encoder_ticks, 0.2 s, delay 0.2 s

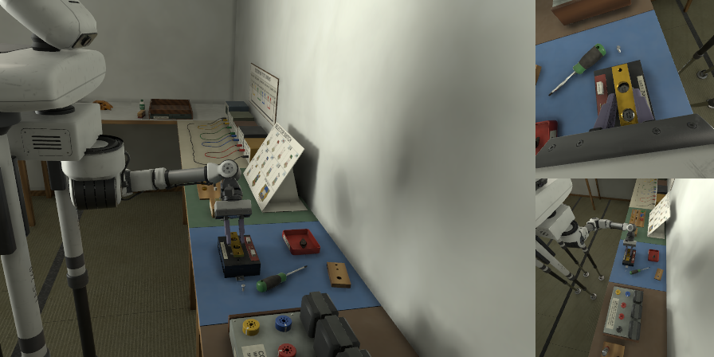R joints -100 68 87 113 71 88 72, 585 162 76, 7 -64 -76, -100 -9 -1, 29. Torso joints 663. Base. Camera 491 -907 709, 16 92 -37, 99 -14 7
905,2823,3040,3333,2854,3050,2865,29,663,0,0,2048

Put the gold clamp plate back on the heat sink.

900,2817,3050,3333,2864,3043,2866,0,663,0,0,2048
